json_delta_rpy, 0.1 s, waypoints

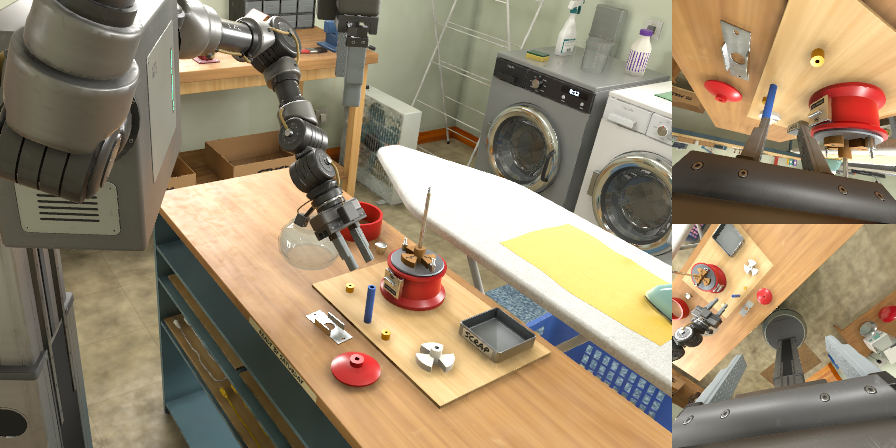R 379 -77 579, 0 0 -100, 0 -100 0, 110. L 476 227 115, 49 -51 -70, 72 69 0, 39. Base. Camera 283 -896 828, 11 87 -49, 99 -7 8

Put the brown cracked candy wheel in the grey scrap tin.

{"right": {"position": {"x": 0.1, "y": -0.6, "z": 0.3}}, "left": {"position": {"x": 24.7, "y": 16.5, "z": 15.1}, "rotation": {"roll": 0.0, "pitch": 0.0, "yaw": 2.7}}, "base": {"forward": 0.6, "left": 0.0, "turn_left": 0.0}}
